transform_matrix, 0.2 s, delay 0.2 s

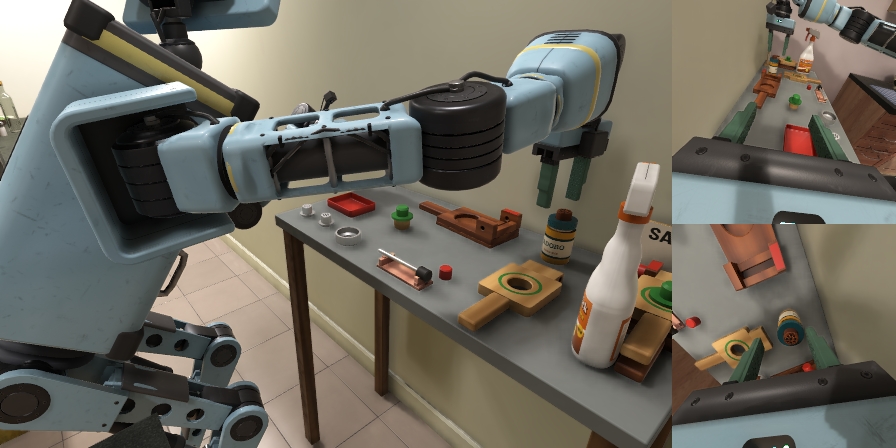R 662 -372 117, -1 1 -100, 100 -4 -1, 59. L 530 86 130, 17 -97 -19, -99 -17 -1, 73. Base. Camera 61 -754 366, 40 82 -42, 89 -46 -4
right matrix: 0.041 0.999 -0.006 0.662 0.999 -0.041 0.008 -0.372 0.007 -0.007 -1.000 0.117; gripper: 0.059
left matrix: 0.022 -0.985 0.169 0.530 -0.186 -0.171 -0.968 0.086 0.982 -0.010 -0.187 0.130; gripper: 0.073
base: 0.000 0.000 0.000

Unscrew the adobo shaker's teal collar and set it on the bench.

right matrix: 0.057 0.998 0.003 0.671 0.998 -0.057 0.008 -0.381 0.009 0.002 -1.000 0.077
left matrix: 0.022 -0.985 0.169 0.530 -0.185 -0.170 -0.968 0.086 0.982 -0.010 -0.186 0.130
